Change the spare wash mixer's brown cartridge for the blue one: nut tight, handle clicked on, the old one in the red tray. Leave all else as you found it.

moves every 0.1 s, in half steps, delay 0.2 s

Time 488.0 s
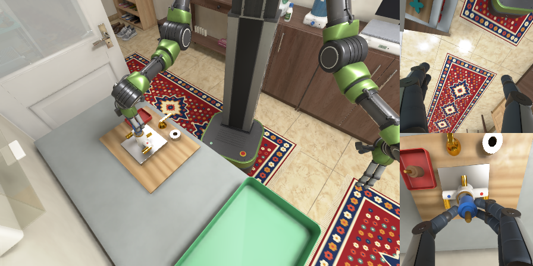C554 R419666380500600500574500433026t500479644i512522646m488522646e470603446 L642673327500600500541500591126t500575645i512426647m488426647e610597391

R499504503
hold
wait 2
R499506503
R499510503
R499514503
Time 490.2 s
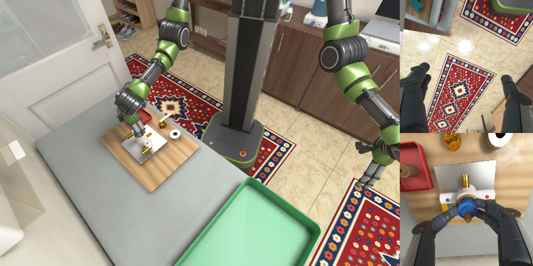C554 R418674380500600500574500432026t500479645i512522646m488522646e469601444 L642673327500600500541500591126t500575645i512426647m488426647e610597391

Rt500499500i500501500m500501500
Rt500499500i500502500m500502500
Rt500499499i500503500m500503500
Ri500502500
Rt500498499i500503500m500502500
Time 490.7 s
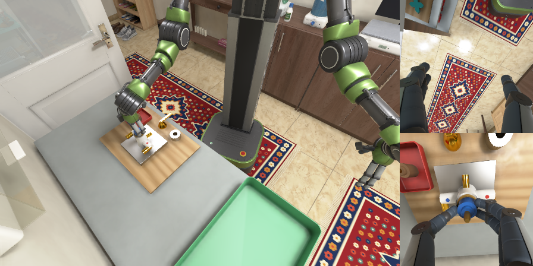C554 R418674380500600500574500432029t500477645i512523646m488523646e469601444 L642673327500600500541500591126t500575645i512426647m488426647e610597391

R499486503t500489501i500513501m500510500
R499466503t500487501i500516501m500512500
R503448503500496500500i500510501
R510446505500490500500
R529466511500478500500t500498500
